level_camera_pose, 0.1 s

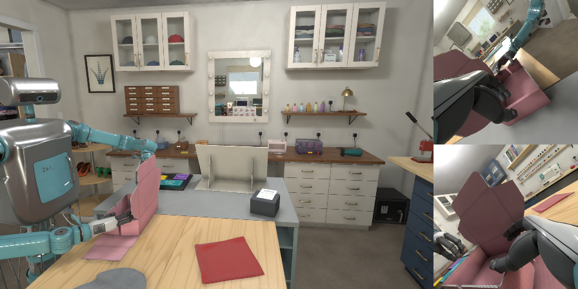R -401 507 923, 18 15 97, 98 -12 -17, 60, tips 17 10 125, 21 85 126, 5 85 126. L -378 476 1144, 0 99 -17, -4 17 98, 30, tips 15 -25 125, 21 -70 126, 4 -70 126. Base. Camera 585, 0 22 97, 100 1 0
R400627481518515597598488483060t500500500i500500500m500500500 L406619536500599483496517598030t500500500i500500500m500500500 B500500500

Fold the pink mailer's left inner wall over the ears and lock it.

R399622476518515597598487484047t498505500i500490500m499493500 L404618534502599485480515597030i500501499m500501499
